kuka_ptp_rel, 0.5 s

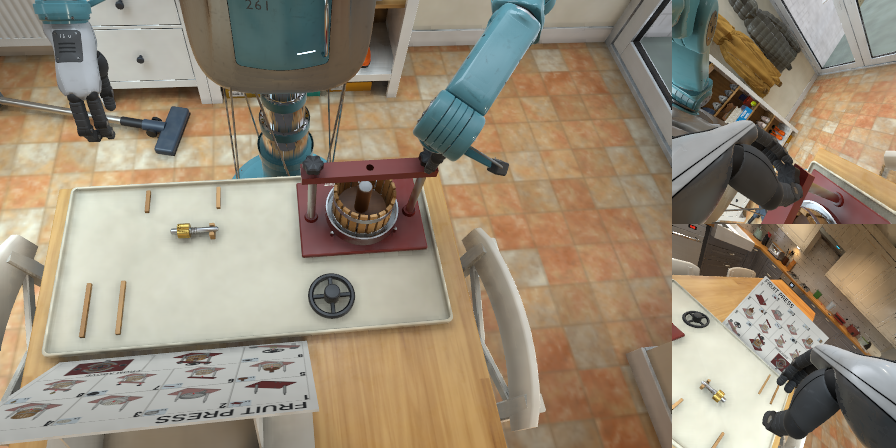R joints 103 69 -75 131 75 -88 61, 422 -269 289, 0 0 -100, 100 0 0, 39, tips 15 20 124, 22 74 126, 4 73 125. L joints 110 26 -113 69 122 -115 -160, 461 243 208, -1 -2 -100, 94 -35 0, 27, tips 14 -25 125, 21 -66 126, 4 -68 126. Torso joints 378. Base. Camera 932 -12 860, -47 10 -88, 10 99 6

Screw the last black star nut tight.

R: PTP_REL {A1 -0.06, A2 0.04, A3 -0.02, A4 0.15, A5 -0.07, A6 0.02, A7 0.11}
R: GRIP(39.1)
L: PTP_REL {A1 -1.23, A2 7.51, A3 1.61, A4 -1.84, A5 12.97, A6 9.66, A7 31.13}
L: GRIP(38.0)
L: SET_thumb({thumb_x 0.7, thumb_y 9.2, thumb_z 0.3})
L: SET_index({index_x -0.5, index_y -10.4, index_z -0.4})
L: SET_middle({middle_x 0.2, middle_y -8.9, middle_z -0.4})
